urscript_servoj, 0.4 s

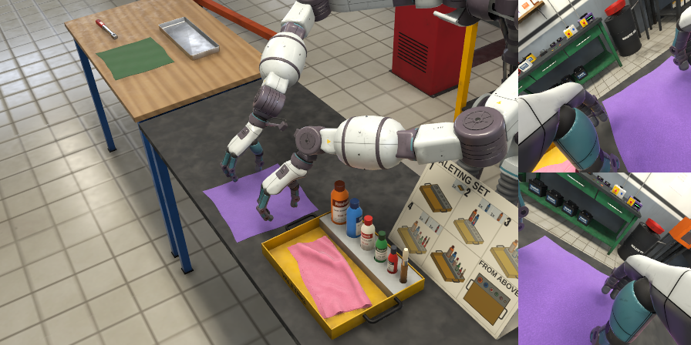R joints 90 53 -103 88 49 -47 66, 796 -352 61, 0 0 -100, 99 -16 0, 66, tips 21 15 153, 30 101 155, 6 101 155. L joints 87 13 -96 73 48 -58 66, 817 -119 76, -3 -1 -100, -99 16 2, 66, tips 21 -15 153, 30 -101 155, 6 -102 154. Torso joints 555. Base. Camera 1509 1013 1288, -38 -68 -63, -83 55 -9
servoj([1.5755, 0.9205, -1.8036, 1.5297, 0.8488, -0.8182, 1.1473]) # right
rq_move(113) # right
set_thumb([0.021, 0.015, 0.153]) # right
set_index([0.030, 0.101, 0.155]) # right
set_middle([0.006, 0.101, 0.155]) # right
servoj([1.5235, 0.2286, -1.6797, 1.2771, 0.8394, -1.0167, 1.1449]) # left
rq_move(113) # left
set_thumb([0.021, -0.015, 0.153]) # left
set_index([0.030, -0.101, 0.155]) # left
set_middle([0.006, -0.102, 0.154]) # left
set_torso([0.555])
set_base([0.000, 0.000, 0.0000])

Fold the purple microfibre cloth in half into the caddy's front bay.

servoj([1.5643, 0.9375, -1.8092, 1.5178, 0.8524, -0.7914, 1.1308]) # right
set_thumb([0.021, 0.015, 0.154]) # right
servoj([1.4850, 0.1536, -1.6924, 1.1852, 0.7966, -0.9801, 1.1562]) # left
set_thumb([0.021, -0.014, 0.153]) # left
set_base([0.000, 0.000, 0.0002])
